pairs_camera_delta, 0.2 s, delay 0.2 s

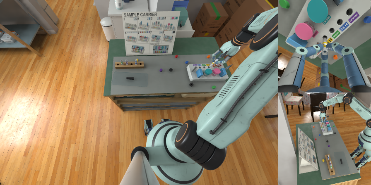R 566 -234 679, 1 37 93, -23 -90 36, 10, tips 0 -12 146, 12 6 146, -12 7 147. Base. Camera 1493, 0 -36 -93

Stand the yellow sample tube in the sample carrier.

position x=-1 y=+4 z=+7 grip=-10 thumb thumb_x=+0 thumb_y=+6 thumb_z=-3 index index_x=-11 index_y=-4 index_z=-5 middle middle_x=+11 middle_y=-4 middle_z=-5 | base forward=+0 left=+0 turn_left=+0.0
